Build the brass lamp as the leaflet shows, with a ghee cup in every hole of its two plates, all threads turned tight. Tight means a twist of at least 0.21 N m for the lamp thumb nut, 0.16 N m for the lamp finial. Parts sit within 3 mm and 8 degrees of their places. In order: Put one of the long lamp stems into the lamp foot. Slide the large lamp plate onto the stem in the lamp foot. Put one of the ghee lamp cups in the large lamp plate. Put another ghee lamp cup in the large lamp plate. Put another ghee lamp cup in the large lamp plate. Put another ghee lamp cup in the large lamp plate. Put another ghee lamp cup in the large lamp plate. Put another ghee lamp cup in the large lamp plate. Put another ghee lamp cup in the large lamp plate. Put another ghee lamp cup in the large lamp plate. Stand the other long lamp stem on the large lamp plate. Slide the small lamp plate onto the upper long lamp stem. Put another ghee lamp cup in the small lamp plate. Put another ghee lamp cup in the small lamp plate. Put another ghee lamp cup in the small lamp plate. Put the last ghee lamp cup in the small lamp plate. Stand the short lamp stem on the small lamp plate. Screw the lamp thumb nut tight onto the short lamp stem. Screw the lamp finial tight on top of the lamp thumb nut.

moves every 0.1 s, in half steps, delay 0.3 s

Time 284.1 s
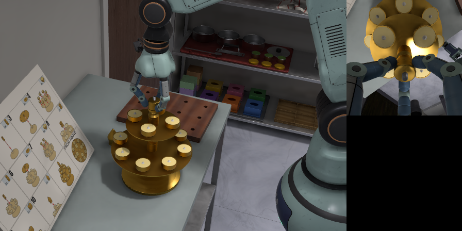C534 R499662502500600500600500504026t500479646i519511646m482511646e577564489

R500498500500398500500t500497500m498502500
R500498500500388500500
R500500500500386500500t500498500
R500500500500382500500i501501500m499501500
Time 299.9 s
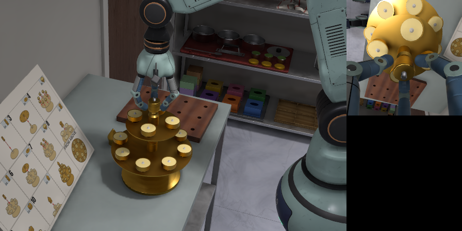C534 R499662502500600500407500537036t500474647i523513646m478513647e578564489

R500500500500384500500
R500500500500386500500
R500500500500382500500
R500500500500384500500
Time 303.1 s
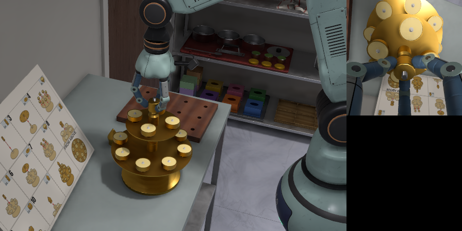C534 R499662502499600500442499418025t500479646i519510646m483510646e578564489

R499498499500608500500
R499498499500604500500
R499498499500584500500
R499498499500564500500
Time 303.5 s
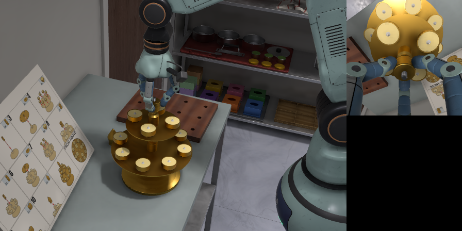C534 R499662502500600500401500485025t500479646i519510646m483510646e577564489

R499498499500554500500i479491489m519487488
R499498499501552501500
R499498499501552501500
R499498499500552500500
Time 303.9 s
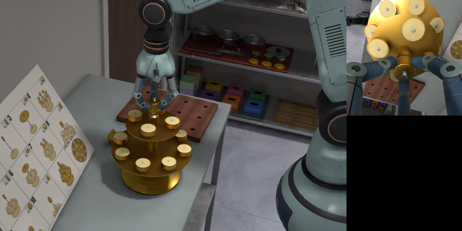C534 R499663502500600500412500548025t500479646i518510646m483510646e577565489

R499498499500552500500
R499498499500552500500
R499498499499552501500
R499498499501552501500
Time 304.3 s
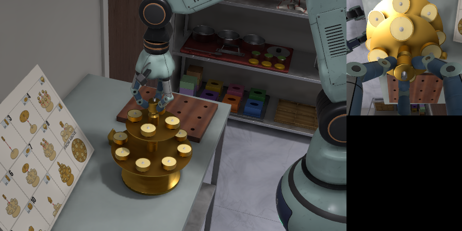C534 R499663502500600500441500581025t500479646i518510646m482510646e577565489

R499498499501552501500
R499498499500554500500
R497498500500554500500
R497498500500550500500
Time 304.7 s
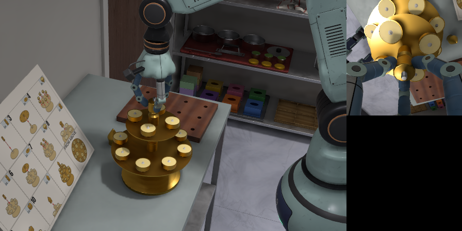C534 R499663502500600500471500596025t500479646i518510646m483510646e577564489

R497498500500538500500t500516492i478493489m518484488
R497498500500526500500
R497498500501520501500
R499498501501518501500i477494489m517482488
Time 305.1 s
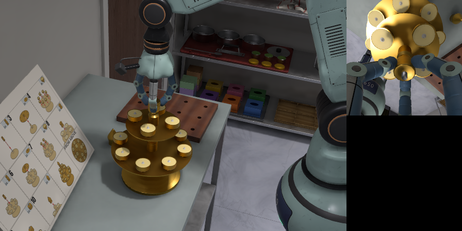C534 R499663502500600500510500600025t500480646i519509646m484512646e577564489

R500500500500494500500
hold
hold
hold
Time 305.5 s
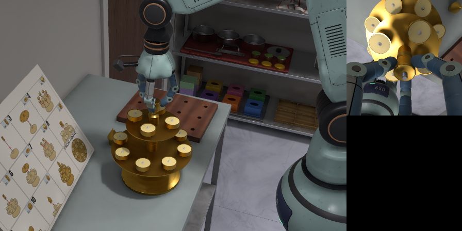C534 R499663502500600500526500597025t500480646i519508646m484512646e577564489

Ri477494489m517482488
R500500500500506500500
R500500500500518500500
R500500500500528500500
R500500500500532500500i476496489m516481488
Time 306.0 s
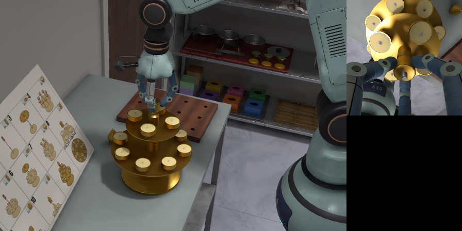C534 R499663502500600500520500598025t500480646i519509646m483511646e577564489

R500500500500528500500
R500500500500516500500
hold
hold
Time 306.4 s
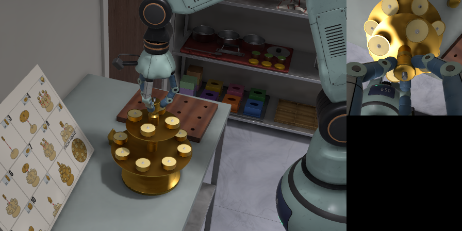C534 R499663502500600500536500593025t500480646i519509646m483512646e577564489

R500498500t500510496i485498494m510488494
R500496500t500502499i497500499m502498499
R500494500t500498500i501501500m498501500
R499490501t500496500i503502500m496501500
R499478501t500492500i506504500m492503500
R497466503t500487500i510507500m487505500
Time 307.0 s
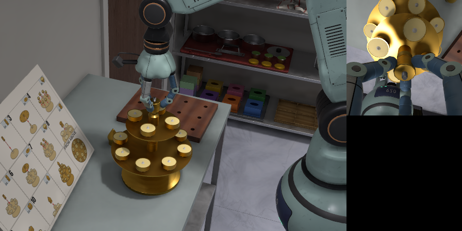C534 R499662502500600500542500591026t500479646i520509646m483513646e577564489

R487468515500496500500t500491500i507506500m490504500
R471476533500488500500m495502500
R451492555499480499500
R438508573500472500500
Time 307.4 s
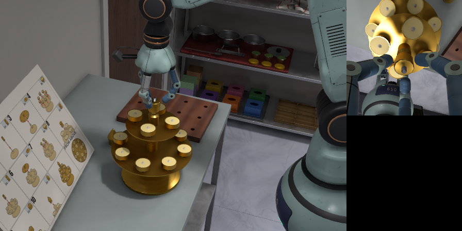C534 R499658502500600500543500590042t500470646i526513646m475516647e579564489

R435530576500466500500
R438548570500462500500
R443564564501460501500
R450576560501458501500
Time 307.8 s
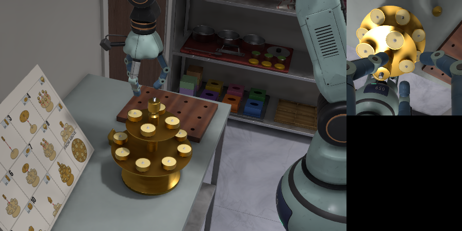C534 R489656513500600499529501596052t500466646i530517646m470518647e570568493

R456588552501458501500
R463594545500460503500
R471600533500462503500
R480602522501464501500
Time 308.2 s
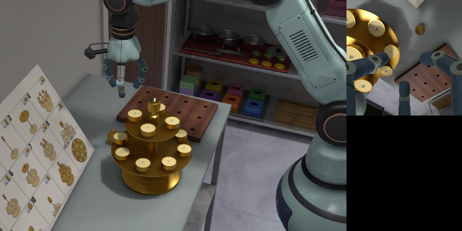C534 R476669527501600499500501600052t500466646i530517646m470518647e554579501

R489596512501470501500
R495584506501478501500
R499562501
R501544499500496503500
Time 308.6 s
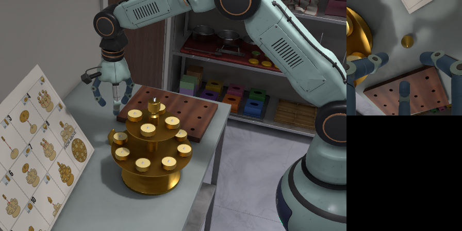C534 R470690535501600499472501596052t500466646i530517646m470518647e543591507

R501522499
R500506500
hold
hold
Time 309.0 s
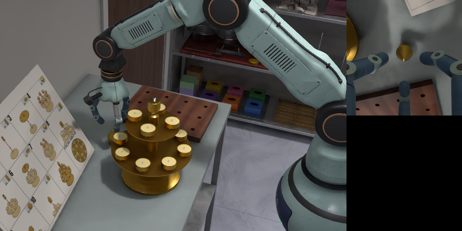C534 R469704535500600500462500592052t500466646i530517646m470518647e539597509

R500520500t500511500i490495500m510494500
R501540499
R501550499t500511500i490495500m511493500
R500546500t500501500i498499500m503498499
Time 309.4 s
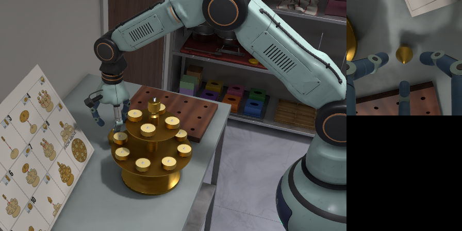C534 R469705536500600500462500592052t500466646i529517646m471518647e539597509

R500538500t500505499i494496498m507495497
R500530500t500501500i499499500m502499499
R501520499t500506498i493496497m507496498
R501510499t500508497i490494496m510494496
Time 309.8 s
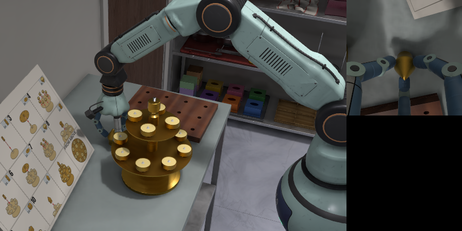C534 R469715535500600500462500592030t500477646i521512646m481511646e536602510

hold
hold
Rt500505498
hold
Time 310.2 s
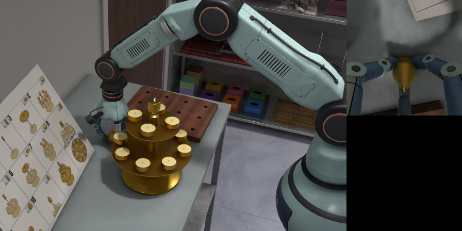C534 R469719535500600500462500592023t500480645i518510646m484509645e534604511

hold
R500478500500496500500
R497454500500490500500
R490434499500466500500t500506498i491495496m509495496
R484426497500442500500m509496496
R484424494499430499500
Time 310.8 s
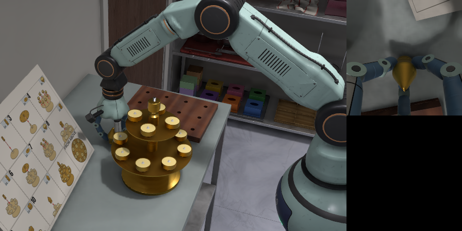C534 R469716535500600500460500592023t500480646i518510646m484509645e535603510

R488430492499428499500t500508497i490494495m511495495
R498438487500428500500t500509496i488493494m512494494
R506442481500428500500i487493494m513493494
R513444479500428500500
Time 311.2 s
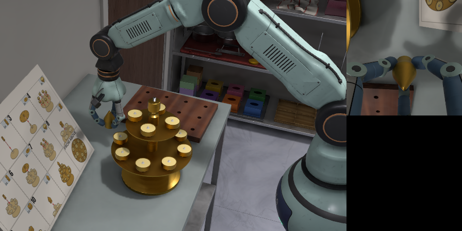C534 R466698534500600500421500561023t500480646i518510646m484509645e539596508

R516448479499428499500t500509496
R519452479499428499500
R521456479500428500500
R523456477500426500500
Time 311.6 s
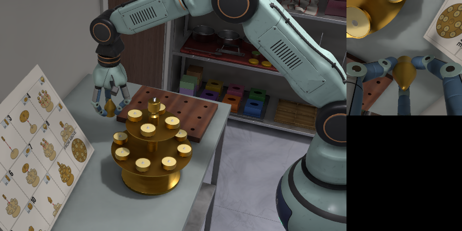C534 R468686530500600500401500511022t500480646i518510646m484509646e544589505

R523456477499426499500
R523458477499428499500
R524460479499430499500
R526458477500428500500
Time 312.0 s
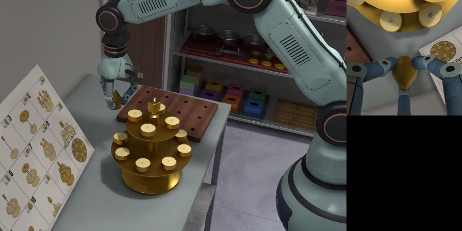C534 R473678526500600500407500464022t500480646i518510646m484509646e549584502

R526458477500426500500
R524460476501428499500i488492494m514494493
R525458474499428499500
R527458473499428499500
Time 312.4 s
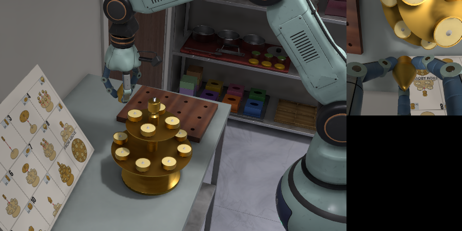C534 R478669521500600500439500421022t500480646i518510646m484509646e556577499

R530458473500428500500
R532458470499428499500
R534458468499428499500
R538462464500428500500
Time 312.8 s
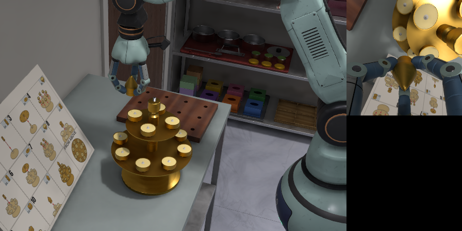C534 R484660515500600500489500401022t500480646i518510646m485509645e563572495

R541464459500432500500
R541474459499442499500
R536486462500452497500
R524506476500470497500
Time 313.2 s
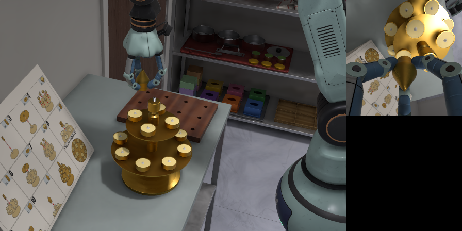C534 R492652508500600500542500409022t500480646i518510646m485509645e573566491

R511520488500486500500
R503518497
hold
hold
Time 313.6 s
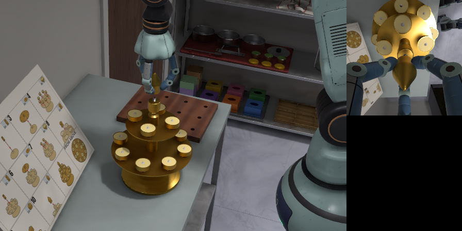C534 R498651501500600500567500426022t500480646i518510646m485509645e580563489

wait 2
R500500500500500503500
R500504500
R500508500501500501500
R500510500
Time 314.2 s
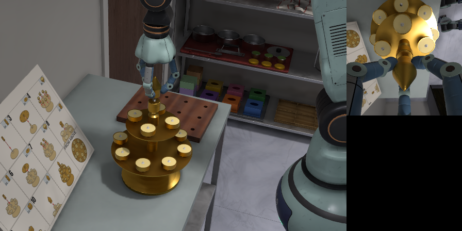C534 R499652501500600500568500427022t500480646i518510646m485509645e580563488

R500510500
R501510499
R500510500i487494494m513493493
R499506499
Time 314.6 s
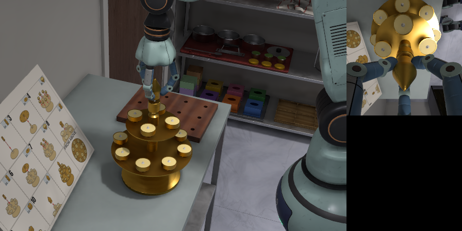C534 R499654501499600501568502427022t500480646i518510646m485509645e581563488

hold
R500500500
hold
R499500499
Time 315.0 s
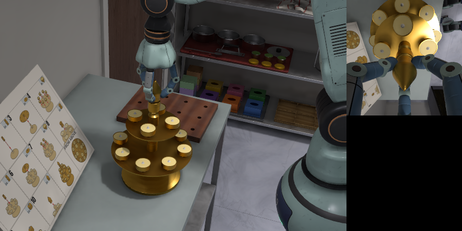C534 R499655501499600501568502427022t500480646i518510646m485509645e580563488

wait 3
R499500499500520500500
R499500499500544500500
R499500499500576500500
R497500500500602500500m511492493
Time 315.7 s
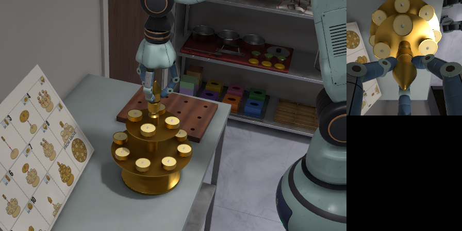C534 R499655501499600501567502425022t500480646i518510646m485509645e580563488

R497500500500614500500
R499500501500616500500
R499500501500618500500
R500500500500618500500
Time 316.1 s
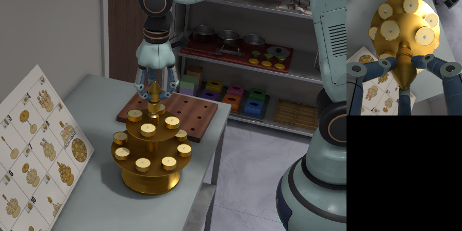C534 R498655502500600501512501401022t500480646i519509646m485509645e580563489

R500500500501616499500
R500500500501616499500
R500500500501616501500
R501500501501614501500
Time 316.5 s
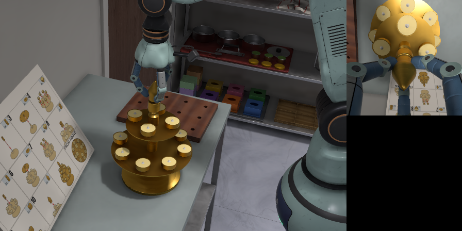C534 R499655502501600501424502436022t500480646i518509646m484508645e579564489

R501500501500616500500
R500500500500616500500
R501500499500616500500
R501500499500616500500
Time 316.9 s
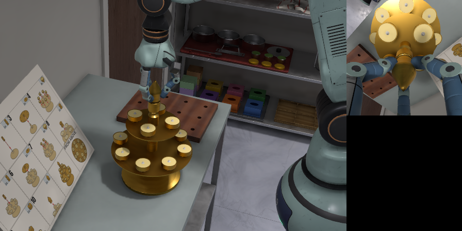C534 R499655502502600500400502506022t500480646i518510645m484508645e579564489

R501500499500616500500
R501500499501616501500
R500500497503614500500
R501500496501614499500
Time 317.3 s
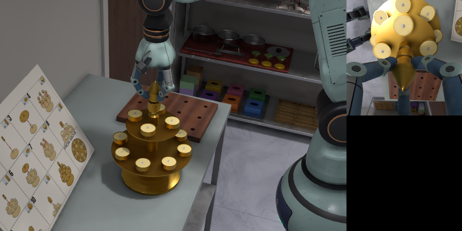C534 R499656502501600498440502580022t500480646i517510645m484508645e579564489

R500500497500616500500
R500500497500616500500
R500500497500616500500
R500500497500616500500
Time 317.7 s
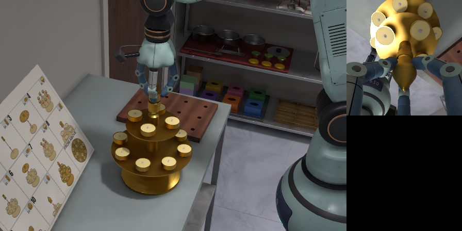C534 R499656502500600499523501597022t500481645i517510645m484509645e580563489

R498500496500616500500m513493493
R498500496501608499500
R500500497501566499500
R499500499500524500500
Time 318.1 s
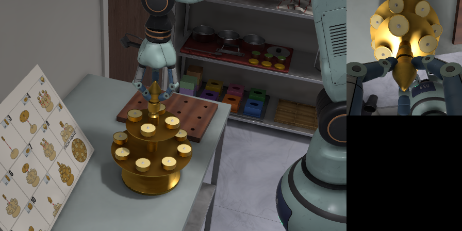C534 R499656502499600499589502545022t500481645i518510646m484509645e581563489

hold
hold
R499500499500480500500t500504498i493497497m506496497
R500500500500456500500t500501500i499500500m501500500
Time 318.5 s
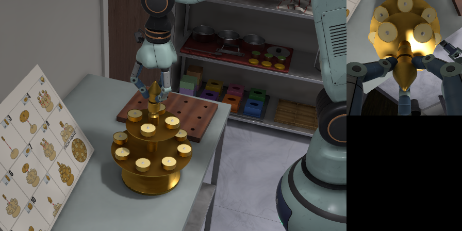C534 R499656501499600499600501505022t500481645i518510646m485510645e581563489

R500500500500424500500t500498500i502500500m498501500
R500500500501398499500t500498500i502500500
R499500501501384499500
R499500501500384500500m500501500
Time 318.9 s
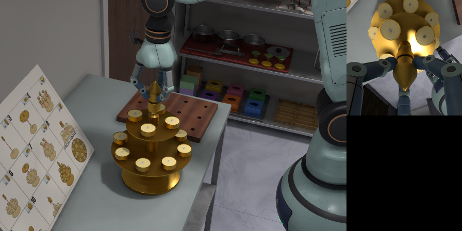C534 R499656501499600499596501527024t500480646i518512646m484509645e581563489

R499500501500384500500m501501500
R499500501500386500500i500499500
R500500500500386500500m502500499
R500500500500384500500m502500499
